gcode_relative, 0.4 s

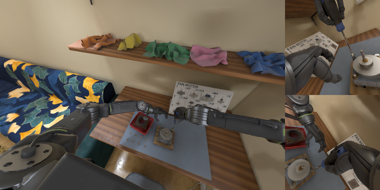R 481 -71 249, -2 0 -100, 92 38 -2, 21, tips 13 21 104, 20 55 105, 6 54 105, -9 37 47, -18 36 43. L 518 13 141, -4 -43 -90, -51 79 -35, 49, tips 13 -8 104, 20 -70 106, 5 -70 105, -8 -34 55, -18 -33 50. Base. Camera 131 27 754, 66 23 -71, 33 -94 0

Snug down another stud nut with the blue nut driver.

T1 G91 G1 X-0.1 Y0.5 Z2.1 A0.5 B0.2 C4.9 S6.3
T2 G91 G1 X0.0 Y0.0 Z0.0 A0.0 B0.0 C0.0 S49.6
